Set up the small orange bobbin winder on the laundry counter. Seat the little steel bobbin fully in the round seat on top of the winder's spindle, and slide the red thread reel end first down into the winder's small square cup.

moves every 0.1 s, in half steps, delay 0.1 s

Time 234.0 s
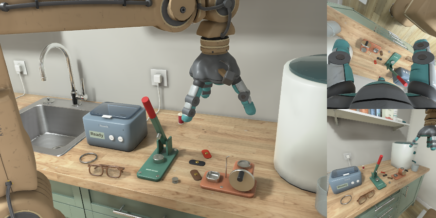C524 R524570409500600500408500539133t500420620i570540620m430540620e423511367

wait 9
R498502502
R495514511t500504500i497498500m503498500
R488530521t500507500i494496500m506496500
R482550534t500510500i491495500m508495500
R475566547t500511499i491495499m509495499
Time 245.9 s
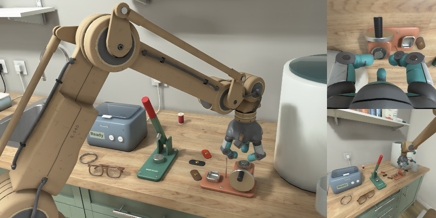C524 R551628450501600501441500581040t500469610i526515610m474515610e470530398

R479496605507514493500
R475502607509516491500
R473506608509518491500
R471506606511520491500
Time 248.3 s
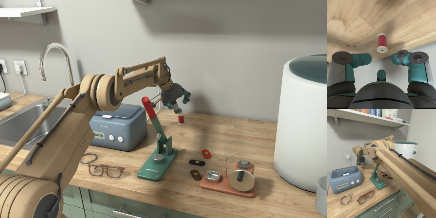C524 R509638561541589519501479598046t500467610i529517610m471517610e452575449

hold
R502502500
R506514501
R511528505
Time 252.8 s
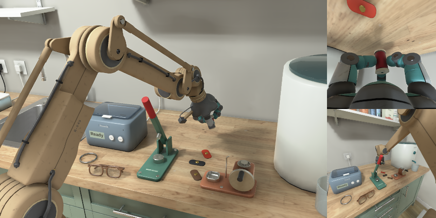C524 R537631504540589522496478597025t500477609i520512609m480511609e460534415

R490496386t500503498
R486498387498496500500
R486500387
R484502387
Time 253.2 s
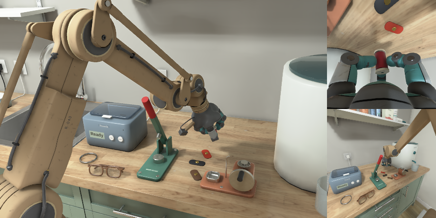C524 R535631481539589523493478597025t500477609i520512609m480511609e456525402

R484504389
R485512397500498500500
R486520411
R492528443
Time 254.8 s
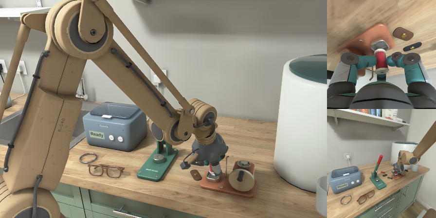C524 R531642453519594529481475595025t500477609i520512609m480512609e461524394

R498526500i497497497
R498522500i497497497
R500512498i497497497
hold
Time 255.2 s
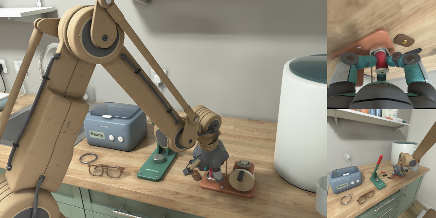C524 R531647453517594529480474594025t500477609i520512609m480512609e464526396

hold
hold
Rt500502499i498498498m501499499
Rt500501500i499499500m501500500
Rt500499500i501500500m499500500
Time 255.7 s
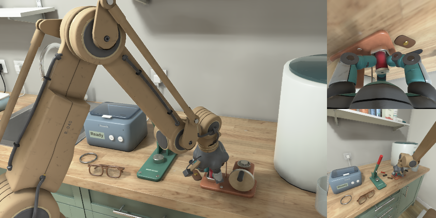C524 R531647453517594529480474595026t500477609i520512609m480512609e464526396

hold
Rt500499500i501501500
Rt500499500i501501500m499501500
Rt500496500i503502500m497502500
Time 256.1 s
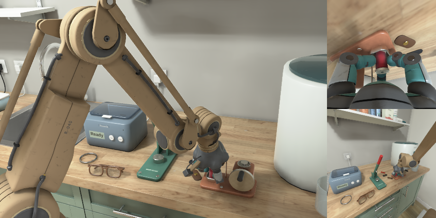C524 R531647453517594529480474595028t500476609i521512610m479512609e464526396

Rt500493500i506503500m493504500
Rt500492500i507504500m493504500
hold
hold
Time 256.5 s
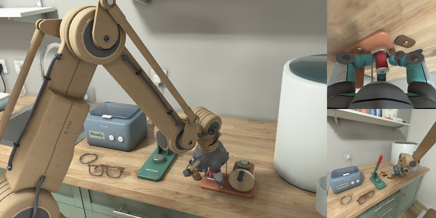C524 R531647453517594529480474595041t500469609i526515609m474515609e464526396

hold
R500498500
R500492500
R500484500
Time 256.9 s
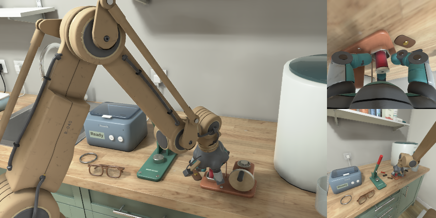C524 R531647453517594529480474595045t500467609i529516610m472516609e464526396

R500470500
R500456500
R498438500
R498426500
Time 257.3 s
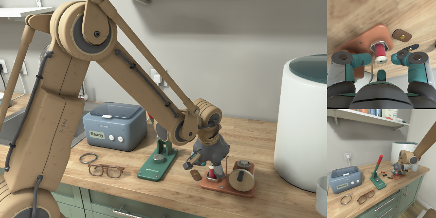C524 R531638453517594529480474595045t500467609i529517610m471516609e458522392

R500426500
R500434500
R500450500
R500464498
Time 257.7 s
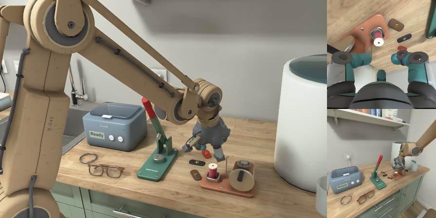C524 R531626453517594529480475595046t500467609i529517610m471516609e452518387

R500480500
hold
R500500500
hold
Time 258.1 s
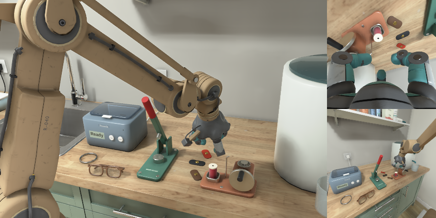C524 R531622453517594529480474595046t500467609i529517610m471516609e449517385

hold
hold
hold
hold
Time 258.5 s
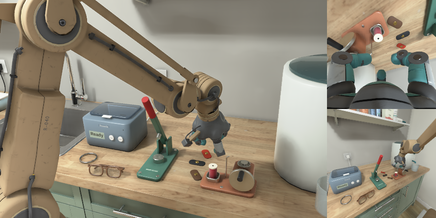C524 R531622453517594529480474595046t500467609i529517610m471516609e449517385

hold
hold
hold
hold
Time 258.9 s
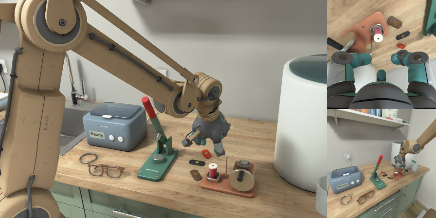C524 R531622453517594529480474595046t500467609i529517610m471516609e449517385

done
